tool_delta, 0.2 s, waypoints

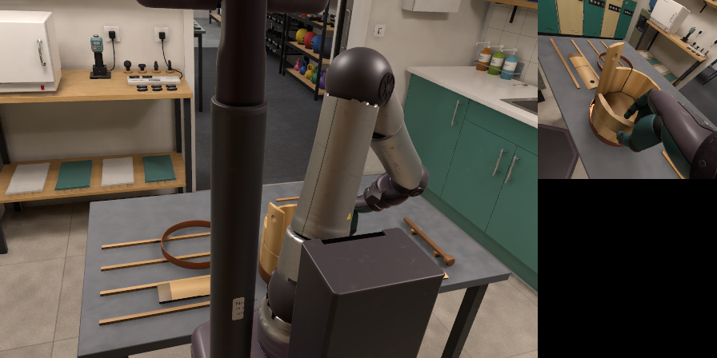R 192 594 829, -19 97 -16, -78 -5 63, 15, tips 15 26 125, 15 68 126, 6 43 74, -10 40 66, -21 39 59. Base. Camera 729, 3 47 88, 100 -7 0

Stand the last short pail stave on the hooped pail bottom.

R503500490500500500501t500500500i500500500m500500500r500500500l500500500 B500500500
